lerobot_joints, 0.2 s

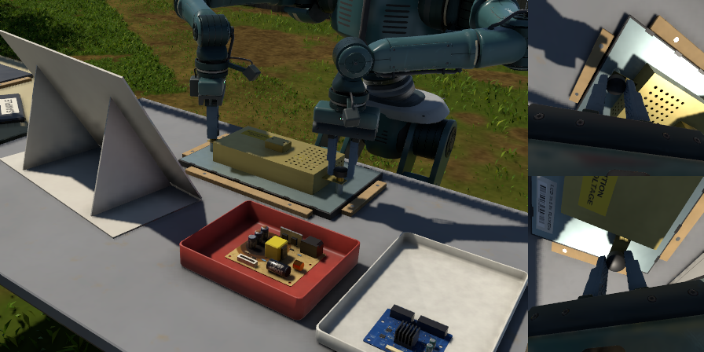R joints 87 33 -91 87 -92 87 -72, 515 -154 62, 0 1 -100, 82 57 1, 25. L joints 91 33 -96 87 -90 84 72, 514 154 63, 0 0 -100, 31 -95 0, 25. Torso joints 377. Base. Camera 1392 586 520, -74 -51 -44, -58 81 3
{"right_j1.pos": 86.9, "right_j2.pos": 33.4, "right_j3.pos": -91.3, "right_j4.pos": 86.6, "right_j5.pos": -92.3, "right_j6.pos": 86.5, "right_j7.pos": -71.7, "right_grip.pos": 23, "left_j1.pos": 90.5, "left_j2.pos": 33.2, "left_j3.pos": -96.4, "left_j4.pos": 86.9, "left_j5.pos": -89.5, "left_j6.pos": 83.9, "left_j7.pos": 72.0, "left_grip.pos": 23, "t1.pos": 377.2, "forward.pos": 0.0, "left.pos": 0.0, "turn_left.pos": 0.0}

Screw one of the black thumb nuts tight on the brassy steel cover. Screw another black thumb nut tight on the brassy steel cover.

{"right_j1.pos": 86.6, "right_j2.pos": 33.1, "right_j3.pos": -91.0, "right_j4.pos": 86.1, "right_j5.pos": -92.1, "right_j6.pos": 87.0, "right_j7.pos": -43.5, "right_grip.pos": 0, "left_j1.pos": 90.1, "left_j2.pos": 32.9, "left_j3.pos": -96.0, "left_j4.pos": 86.5, "left_j5.pos": -89.7, "left_j6.pos": 84.4, "left_j7.pos": 43.9, "left_grip.pos": 0, "t1.pos": 378.3, "forward.pos": -0.2, "left.pos": -0.1, "turn_left.pos": 0.0}
